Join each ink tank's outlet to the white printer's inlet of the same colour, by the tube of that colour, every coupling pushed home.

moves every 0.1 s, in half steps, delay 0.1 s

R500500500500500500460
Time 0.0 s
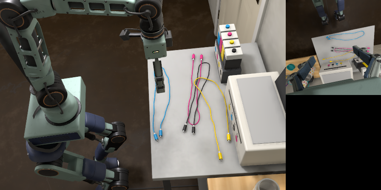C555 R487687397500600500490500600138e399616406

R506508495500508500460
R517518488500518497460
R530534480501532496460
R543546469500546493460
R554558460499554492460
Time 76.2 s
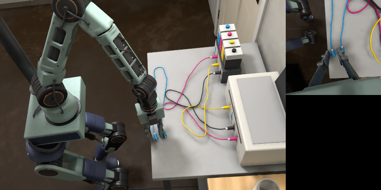C555 R477769384504599486596500528029e430629422

R500502500500500500490
R502502501500500500479
hold
hold
hold
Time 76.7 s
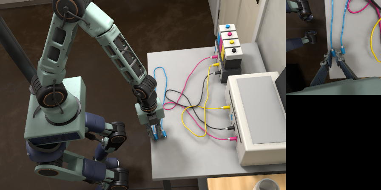C555 R477769384504599486596500528012e430629422

hold
hold
hold
R502492501500496500500
R503476500500490500500
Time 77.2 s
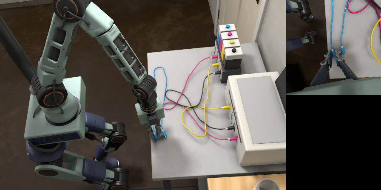C555 R477769384504599486596500528011e430629422

R512458501500480500500
R523444502500468500500
R544442508499458502500
R566448512499454502500
R590464517500452500500
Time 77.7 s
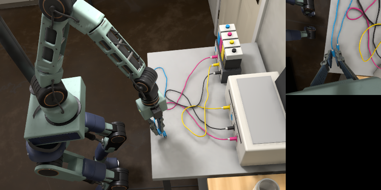C555 R484756386507599488585500553011e423624418

R604482517501452498500
R613494519501452498500
R616498521501452498500
R613500522500452497500
R616500521500452497500e565548493
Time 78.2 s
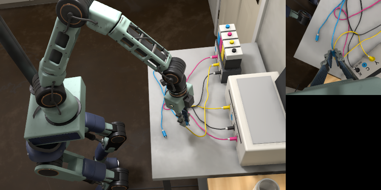C555 R513752390511599492553501585011e439633416

R613506519501452498500e566552489
R600516517501452498500
R585524513501452496500
R563530509501456496500
R544526505501466498500
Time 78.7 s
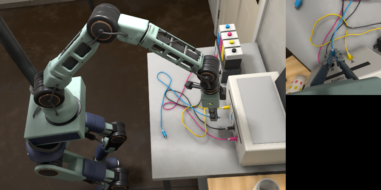C555 R540756395514599498511501599011e455647412

R526516502501482498500
R514508501501492498500
hold
hold
hold
